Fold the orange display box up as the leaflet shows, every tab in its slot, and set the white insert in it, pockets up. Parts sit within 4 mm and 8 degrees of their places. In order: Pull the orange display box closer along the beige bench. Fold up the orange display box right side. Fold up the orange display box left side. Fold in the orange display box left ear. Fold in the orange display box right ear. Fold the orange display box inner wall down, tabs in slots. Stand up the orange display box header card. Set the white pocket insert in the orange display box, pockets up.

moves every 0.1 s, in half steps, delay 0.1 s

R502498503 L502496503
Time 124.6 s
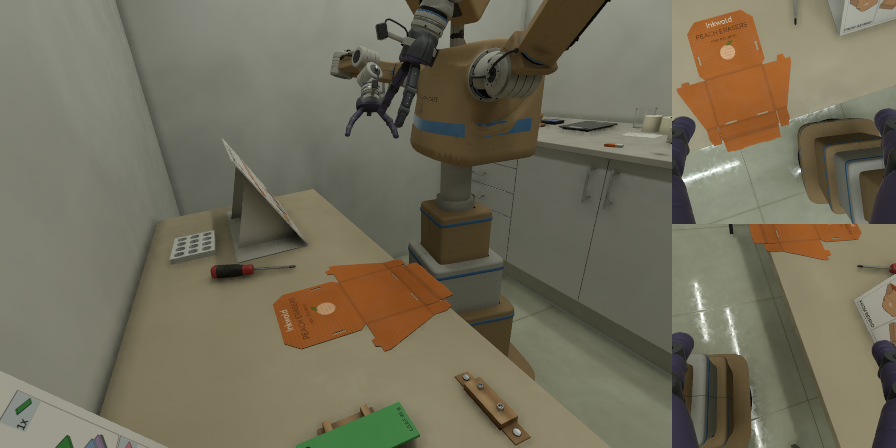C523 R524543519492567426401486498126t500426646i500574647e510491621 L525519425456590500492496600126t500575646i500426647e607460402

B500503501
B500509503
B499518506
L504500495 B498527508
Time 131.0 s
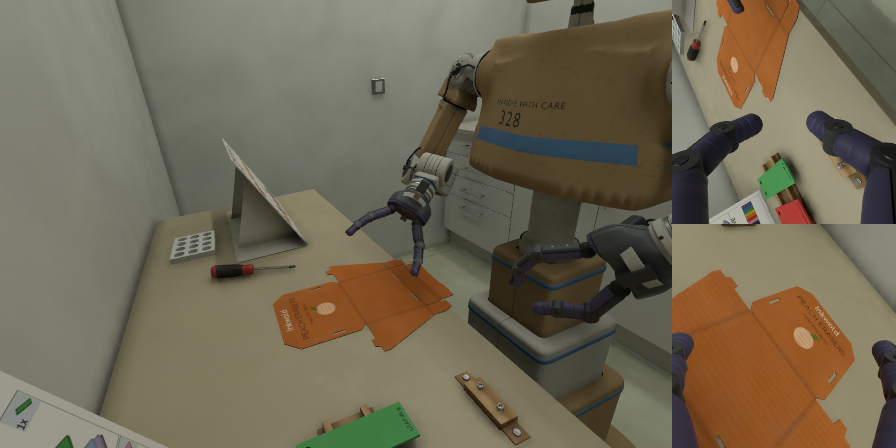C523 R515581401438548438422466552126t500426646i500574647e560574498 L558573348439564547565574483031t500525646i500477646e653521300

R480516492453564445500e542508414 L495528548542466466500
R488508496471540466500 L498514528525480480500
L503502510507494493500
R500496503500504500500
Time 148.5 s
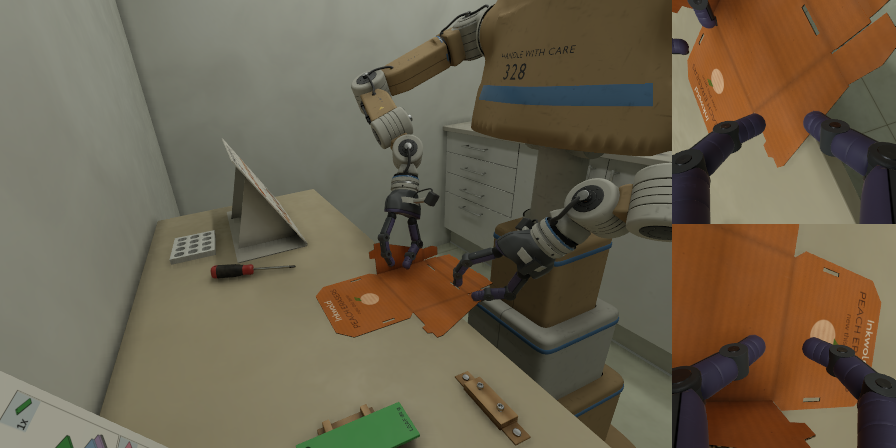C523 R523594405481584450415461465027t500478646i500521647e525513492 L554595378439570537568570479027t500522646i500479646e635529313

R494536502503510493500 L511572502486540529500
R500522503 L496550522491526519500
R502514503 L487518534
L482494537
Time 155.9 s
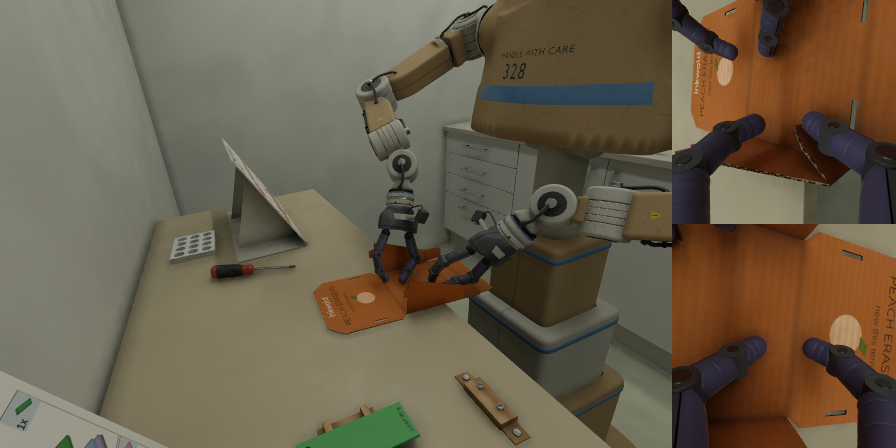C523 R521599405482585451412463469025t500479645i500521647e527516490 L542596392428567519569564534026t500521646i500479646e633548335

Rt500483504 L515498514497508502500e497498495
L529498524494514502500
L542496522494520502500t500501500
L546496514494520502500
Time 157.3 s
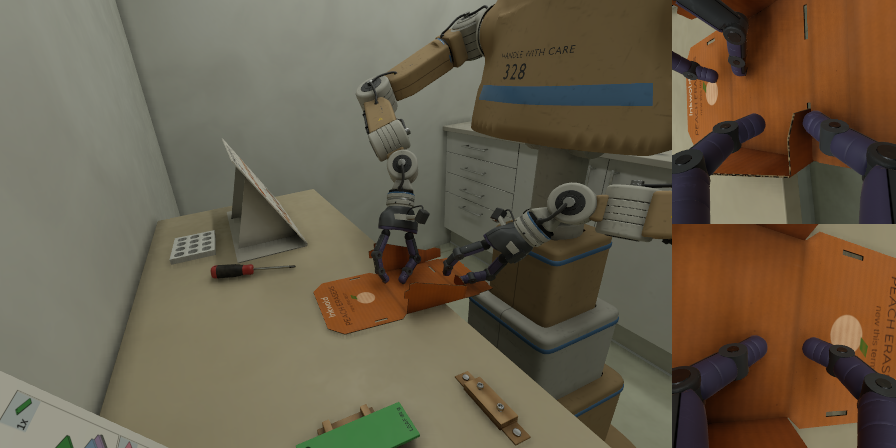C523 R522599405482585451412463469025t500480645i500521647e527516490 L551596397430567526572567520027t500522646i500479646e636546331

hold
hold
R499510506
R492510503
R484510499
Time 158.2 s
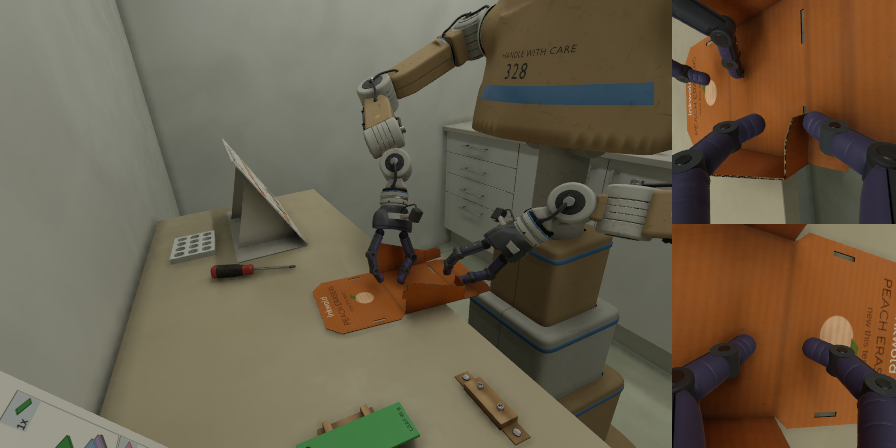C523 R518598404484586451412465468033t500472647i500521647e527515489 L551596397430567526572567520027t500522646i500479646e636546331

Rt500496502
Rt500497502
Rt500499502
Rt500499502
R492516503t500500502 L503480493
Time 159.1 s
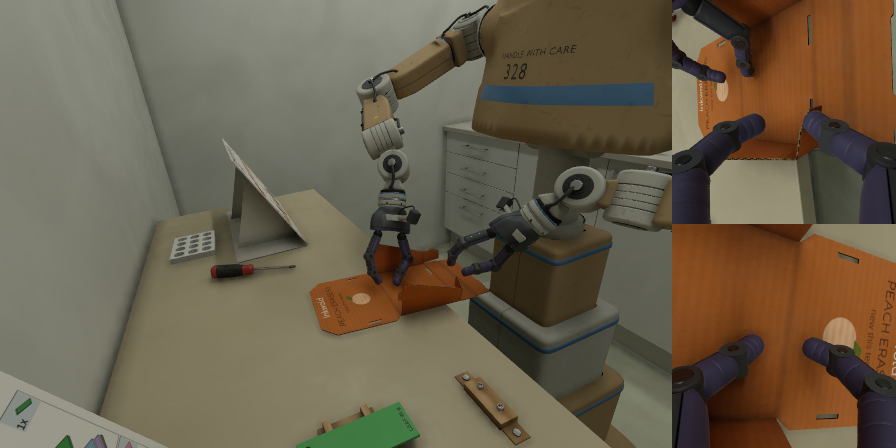C523 R517598403483586452412465468027t500477648i500521647e527515488 L552587394433569527574567512027t500522646i500479646e630539323

R502468506 L480478475458546486500e370428482
R524450513497498507500t500501499 L479484473457544484500e377436506
R551448530495496513500t500502498 L477488477457544484500e387440524
R564452545491494519500t500502498 L474492481457546484500e391432533
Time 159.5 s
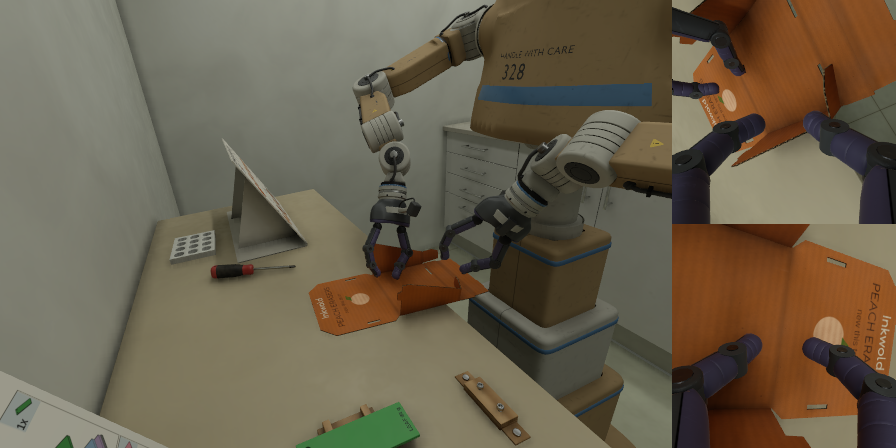C523 R520591405480585451414461468028t500476647i500521647e524511493 L547583388448582524576557468027t500522646i500479646e606526322

R564460555491494519500 L470496485456546482500e392416535
R556472566493494517500 L467498484457546484500e401406543
R546484575492494520500 L467498484457546484500e413406550
R540498577491494519500 L469498488458544486500e424412562
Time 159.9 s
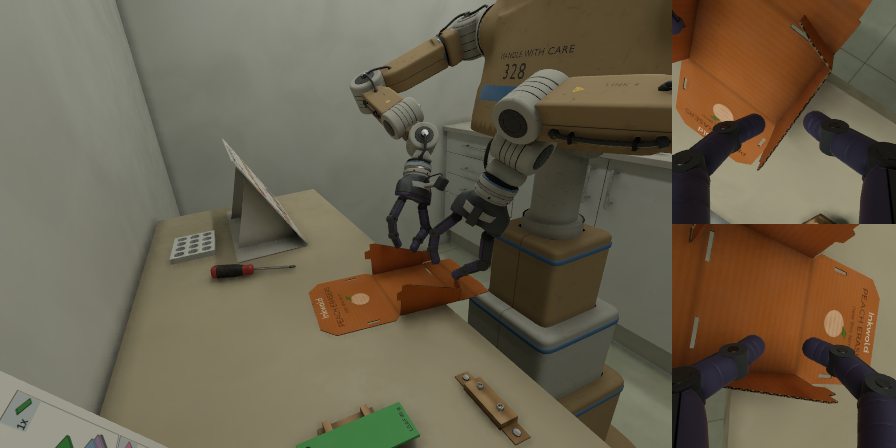C523 R531584416472579445420449467027t500478646i500521647e524512503 L542583385462592513565536433027t500522646i500479646e590513328

R538508574493494517500e544544606 L472498488462540488500e437422567
R534520562493494517500e572574598 L475498489463540489500e452436571
R534546542491494519500e584592563 L474500487462542488500e461462577
R527558525492496520500 L475510489465538488500e472490574
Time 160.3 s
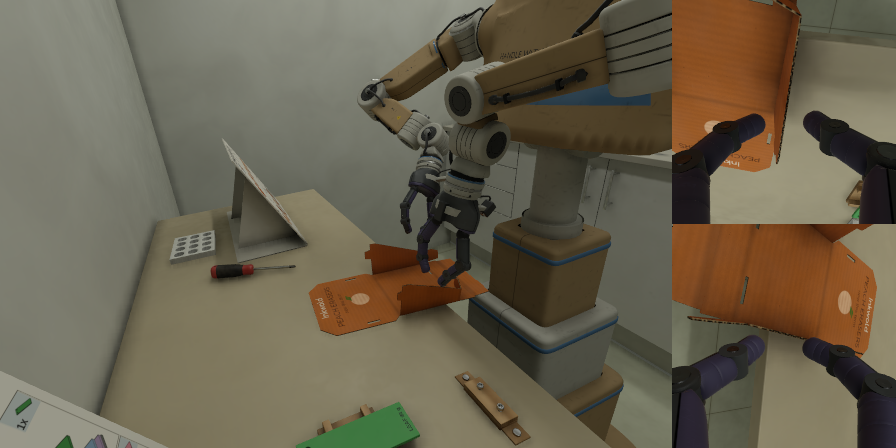C523 R539586431466572440428439467027t500478646i500521647e533522524 L536583381473596495541507409027t500522646i500479646e576496341

R515538511496498515500 L486536498480522492500e487522554
L495558506
L499562513
L500552517500500503500
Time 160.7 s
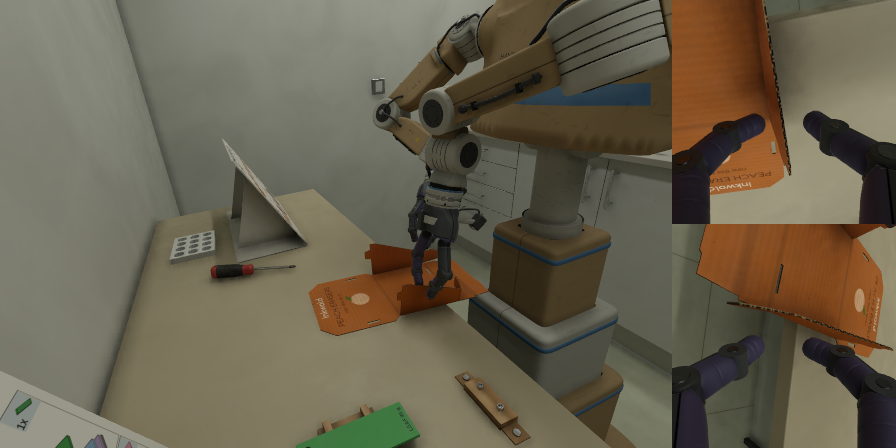C523 R542594434461567437435432467027t500478646i500521647e542532527 L532591381478596484524489403027t500522646i500479646e572498353

L501538519
L500524514
L502516506
L503512500
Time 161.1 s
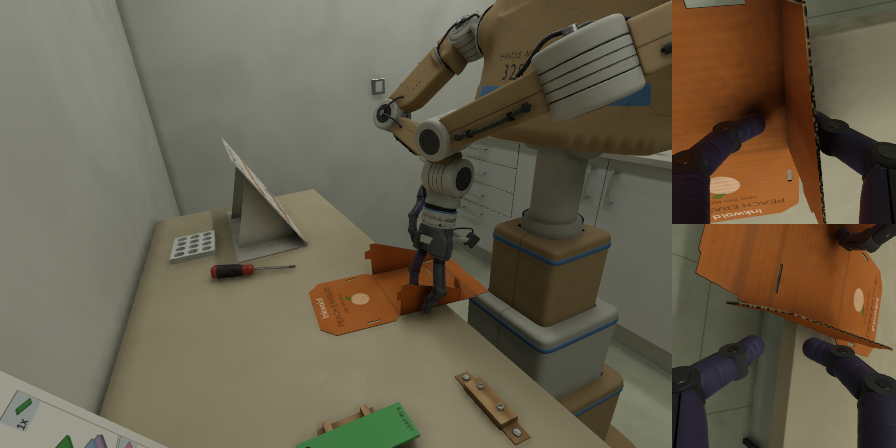C523 R542594434461567437435431467027t500478646i500521647e543532527 L531600384477596484524489403027t500522646i500479646e573505358

Li500498502
Li500496503
hold
Li500494504
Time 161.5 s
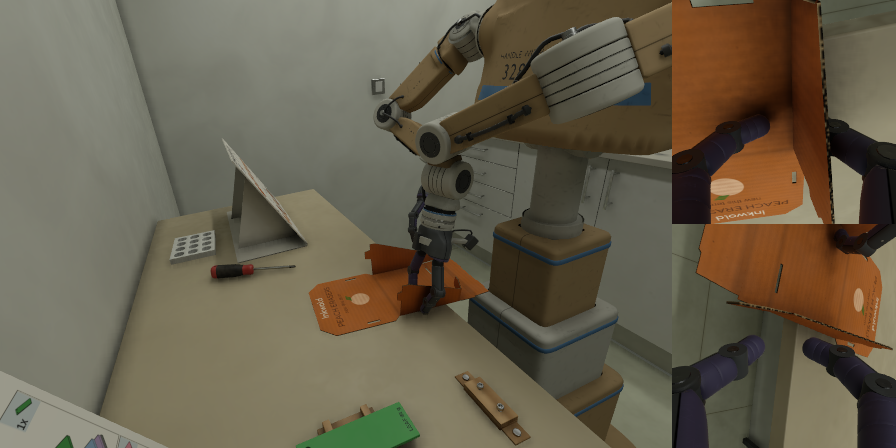C523 R542594434461567437435431467027t500478646i500521647e542532527 L530601385476596484524490403024t500522646i500482644e573505358

R505502497
R510514486 Li500493504
R513520476 Li500492505
R514512475
R518502477 Li500491505
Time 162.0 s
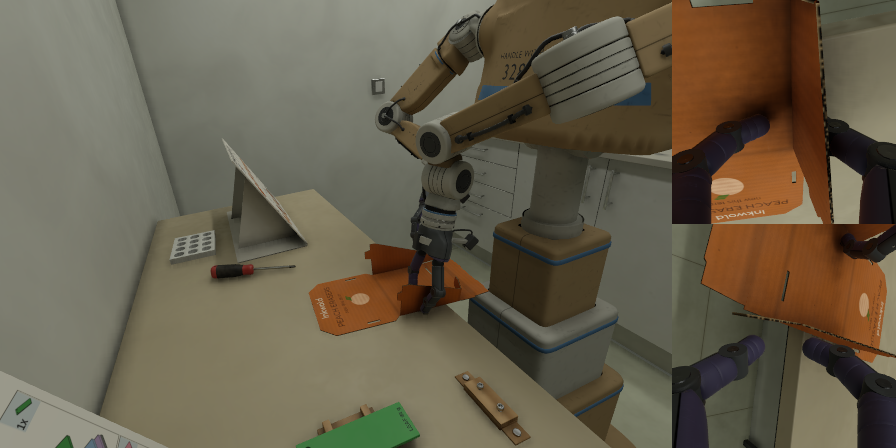C523 R543597431461567437435431467027t500478646i500521647e543535524 L530600385476596485524490403024t500522646i500482645e573505358

R517494476500506500500 Li500490505
R513490474499510498500 Li500489504
R508492470498514497500
R501494467498516497500 Li500488504
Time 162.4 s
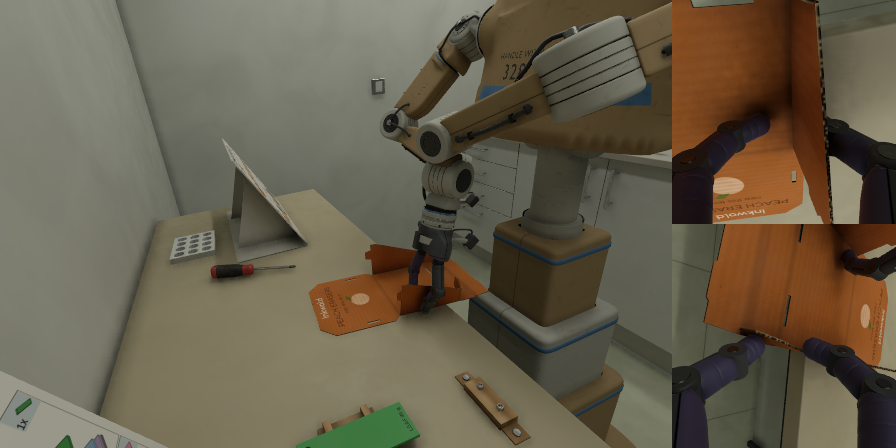C523 R547597426459567438433432470027t500478646i500521647e546540518 L530600385476596485523490403024t500522646i500482646e573505358

R495494465498516497500 Li500487504
R485496464496516498500t500501500e503508463
R476496470495518496500e500504468 Li500487505
R469496478497518495500 Li500486505
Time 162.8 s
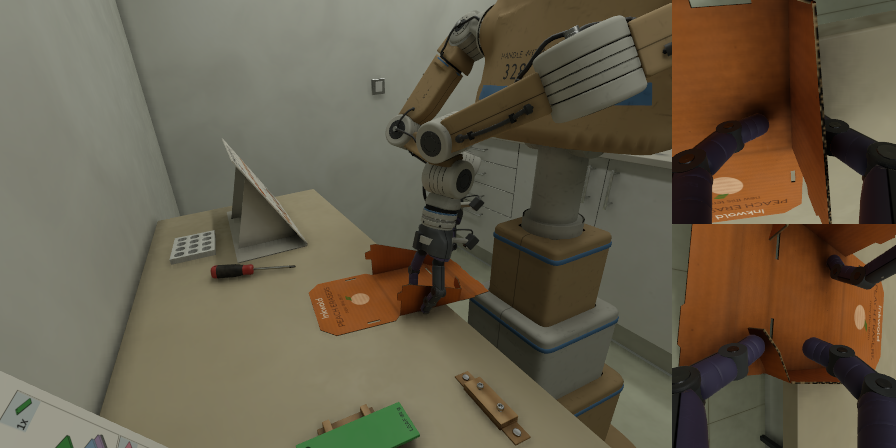C523 R545596419454567441429433480027t500478646i500521647e549543510 L531600385476596485523490403024t500522646i500481646e573505358

R465498485498516497500
R464498494498516497500 Li500485505
R468498503496516498500
R474498509496512498500 Li500484504
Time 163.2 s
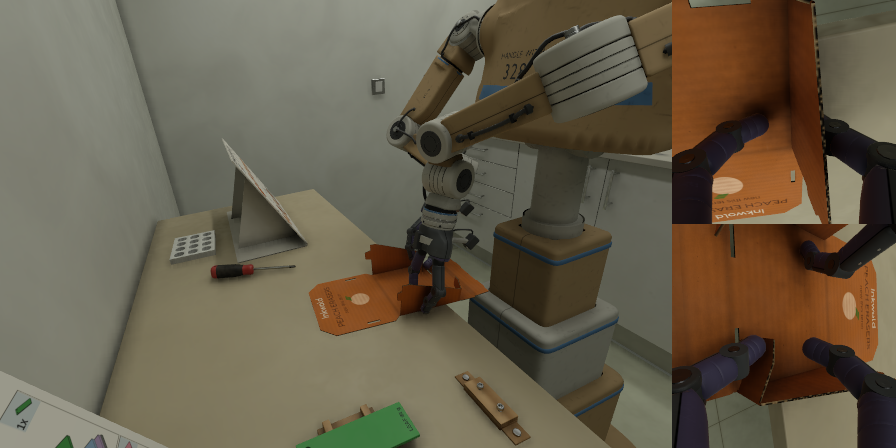C523 R537596416449567446425435491026t500478646i500521647e549544507 L531600385476596485523490403025t500522646i500481646e573505358

R486498505499506498500
R503498500500500500500 Li500483504
R523496494502492503500
R540496494503484505500 Li500483505
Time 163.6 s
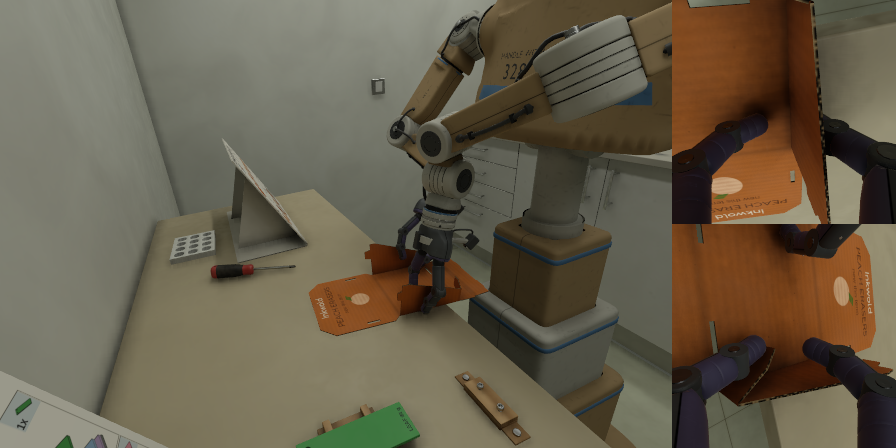C523 R534596417447567448424436496026t500479646i500521647e550544508 L531600385476596485523490403025t500522646i500481646e573505358

R548496502505478504500e494496502 Li500483505
R547498511505480504500e494494509 Li500482505
R526498509502490503500e497496507
hold
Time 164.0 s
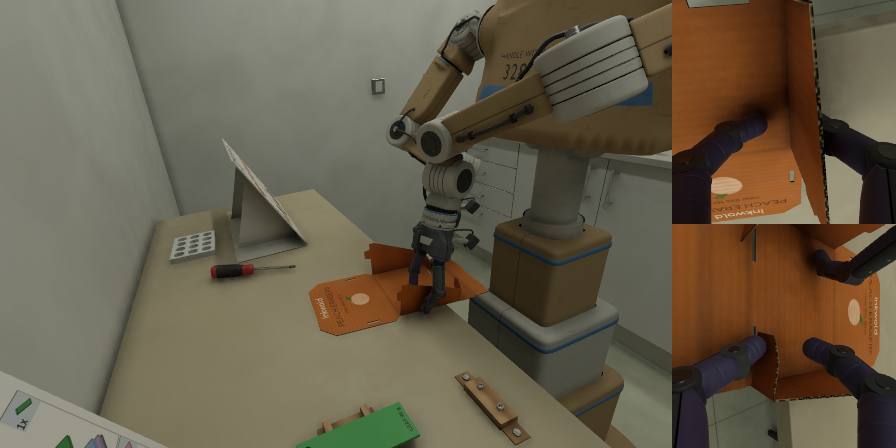C523 R543596417452567443427434484026t500479646i500521647e549544508 L531600384476596485523490403026t500522646i500480646e573505358

Li500482505
R502498499500500500500 Li500481505
hold
hold
R542492514489506498500t500502499i500496499e547532504
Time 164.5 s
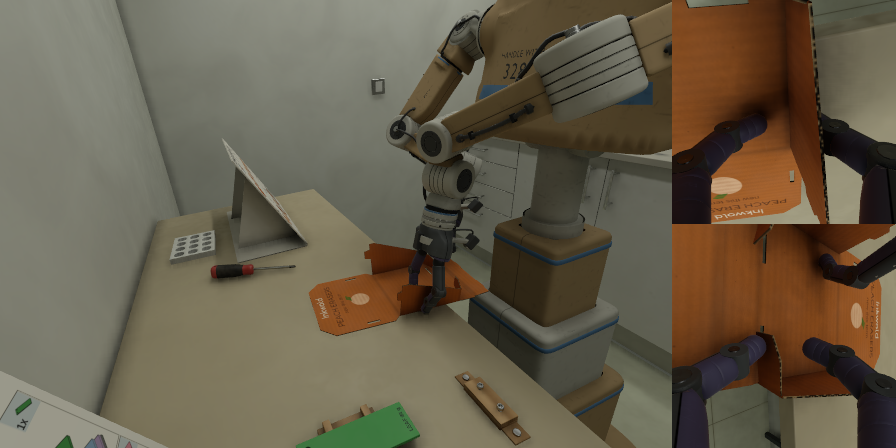C523 R543596418452567443428433483026t500479646i500521647e549543508 L531600384476596485523490403026t500522646i500480646e573505358

R580488529479514498500t500502500i500498500e604560515 Li500480505
R592494540476520500500t500505499i500492498e636562529
R585504540477522502500t500510497i500484495e639544541
R556538531477522502500t500499501i500501501e617524540 Li500480505
